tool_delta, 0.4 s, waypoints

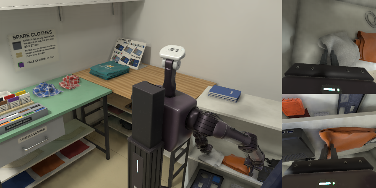R 810 1198 1299, 15 81 57, -89 -14 43, 9. L 546 1198 1464, 45 80 39, 78 -15 -61, 10. Base. Camera 1661, 1 43 90, 100 -2 0

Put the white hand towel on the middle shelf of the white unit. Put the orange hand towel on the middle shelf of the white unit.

R503499505499501500496 L496498505500500500495 B500500500
